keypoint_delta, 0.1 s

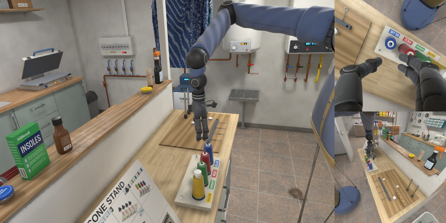R 115 546 979, 1 100 0, 10 0 -100, 42, tips 0 -33 176, 15 31 178, -15 32 178. Base. Camera 1600, -3 39 92, 100 7 0

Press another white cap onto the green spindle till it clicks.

R512507563506500507491501498t500500500i500500500m500500500 B500500500
